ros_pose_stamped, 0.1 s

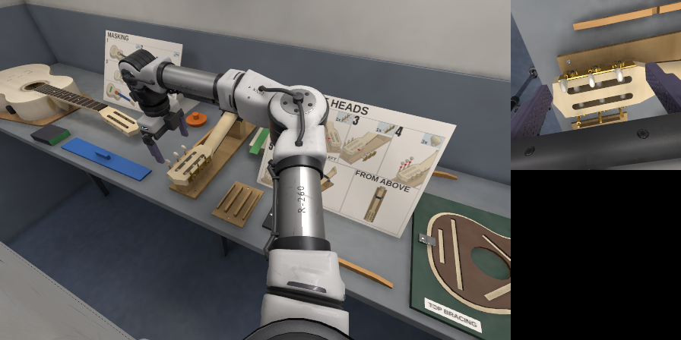R 610 483 986, 9 0 -100, 99 5 9, 106. Camera 243 36 1416, 63 31 -71, 45 -90 0
pose: {position: {x: 0.6105, y: 0.4835, z: 0.9864}, orientation: {x: 0.688, y: 0.724, z: 0.034, w: 0.033}}
gripper: {position: 0.1058}

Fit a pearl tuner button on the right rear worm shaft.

pose: {position: {x: 0.6069, y: 0.4264, z: 0.9924}, orientation: {x: 0.599, y: 0.799, z: 0.026, w: 0.033}}
